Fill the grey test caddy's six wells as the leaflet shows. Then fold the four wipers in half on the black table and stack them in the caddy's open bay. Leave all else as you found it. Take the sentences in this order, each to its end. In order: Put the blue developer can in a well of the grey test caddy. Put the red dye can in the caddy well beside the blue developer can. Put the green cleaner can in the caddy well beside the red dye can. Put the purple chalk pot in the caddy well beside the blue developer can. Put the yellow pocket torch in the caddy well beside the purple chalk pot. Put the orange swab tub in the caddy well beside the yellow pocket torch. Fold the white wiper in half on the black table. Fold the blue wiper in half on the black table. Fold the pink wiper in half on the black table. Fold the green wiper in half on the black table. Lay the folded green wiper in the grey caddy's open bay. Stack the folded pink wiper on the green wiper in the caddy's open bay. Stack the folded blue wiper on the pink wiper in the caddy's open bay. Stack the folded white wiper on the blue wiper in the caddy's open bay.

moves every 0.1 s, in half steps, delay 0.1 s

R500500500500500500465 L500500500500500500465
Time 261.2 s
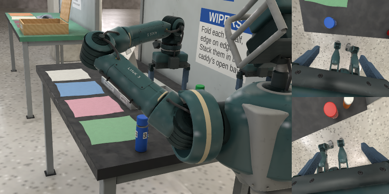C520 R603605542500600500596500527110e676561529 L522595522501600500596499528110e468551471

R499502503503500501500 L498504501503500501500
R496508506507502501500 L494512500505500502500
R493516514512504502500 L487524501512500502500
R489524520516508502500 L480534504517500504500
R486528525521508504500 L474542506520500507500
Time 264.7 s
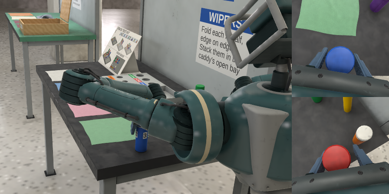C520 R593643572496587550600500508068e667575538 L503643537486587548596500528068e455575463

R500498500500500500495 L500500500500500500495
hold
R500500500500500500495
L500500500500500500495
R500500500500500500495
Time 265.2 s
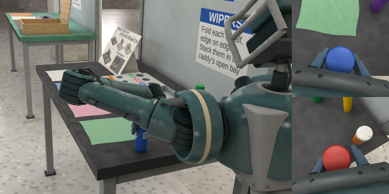C520 R593643572496587550600500508058e667575538 L503643537486587548596500528058e455575463

L500500500500500500495
R500500500500500500495
L500500500500500500495
R500500500500500500495
L500500500500500500495
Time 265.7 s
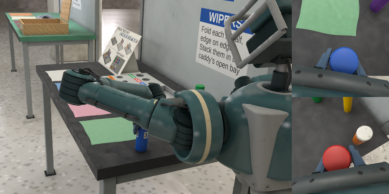C520 R593643572496587550600500508045e667575538 L503643537486587548596500528048e455575463

R502500499500500500495
L502500499500500500495
hold
hold
L500500500
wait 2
R500492500 L500490500
R500480500 L500480500
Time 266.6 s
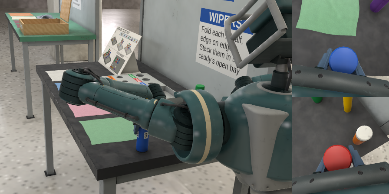C520 R593643571496587550600500508045e668575538 L503643537486586548596500528044e455575463

R500462500 L500464500
R499450498 L501452497
R499440498 L499444498
R499436498 L500440500
R503434497e504466490 L501440497e506470489
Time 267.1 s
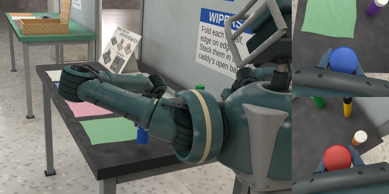C520 R593631571496587550600500508045e669569536 L503631536486587548596500528044e455570460

R505436496 L503440497
R507438491500498500500 L502440495
R507440486500492500500 L501440493
R512442482500488500500 L503442490
R515444479500486500500 L503442490
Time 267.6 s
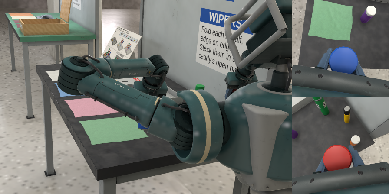C520 R595614569494587550599500512045e673563531 L503615535486587548596500528044e456564457

R518446475500486500500 L503440490
R517446474500486500500 L503442490
R517448474500486500500 L503446490
R516454476499488498500 L503450490
R512466482500492500500e515488483 L503462492e506482493
